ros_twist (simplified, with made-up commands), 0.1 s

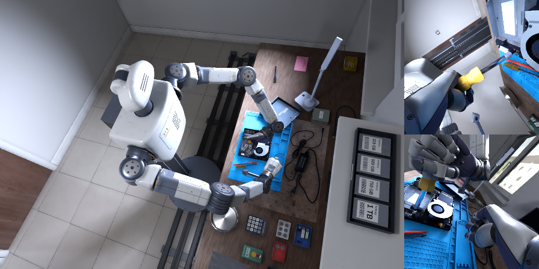R 558 101 830, 10 37 -92, 24 89 38, 7, tips 15 36 125, 24 57 126, 6 57 125, -10 40 66, -21 39 59. L 421 89 905, -3 -99 -17, 100 -4 5, 0, tips 8 -55 114, 19 -33 95, 6 -38 67, -9 -34 61, -22 -36 56. Base. Camera 551 -374 2179, -28 37 -89, 94 30 -18

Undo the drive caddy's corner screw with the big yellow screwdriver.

right_twist: {linear: {x: 0.000, y: 0.000, z: 0.000}, angular: {x: 0.00, y: 0.00, z: 0.00}}
right_gripper: {position: 0.006}
right_thumb: {thumb_x: 0.000, thumb_y: 0.000, thumb_z: 0.000}
right_index: {index_x: 0.000, index_y: 0.000, index_z: 0.000}
right_middle: {middle_x: 0.000, middle_y: 0.000, middle_z: 0.000}
right_ring: {ring_x: 0.000, ring_y: 0.000, ring_z: 0.000}
right_little: {little_x: 0.000, little_y: 0.000, little_z: 0.000}
left_twist: {linear: {x: 0.094, y: 0.025, z: 0.000}, angular: {x: -0.02, y: -0.01, z: 1.47}}
left_gripper: {position: 0.000}
left_thumb: {thumb_x: 0.000, thumb_y: 0.000, thumb_z: 0.000}
left_index: {index_x: 0.000, index_y: 0.000, index_z: 0.000}
left_middle: {middle_x: 0.000, middle_y: 0.000, middle_z: 0.000}
left_ring: {ring_x: 0.000, ring_y: 0.000, ring_z: 0.000}
left_little: {little_x: 0.000, little_y: 0.000, little_z: 0.000}
cmd_vel: {linear: {x: 0.000, y: 0.000}, angular: {z: 0.00}}
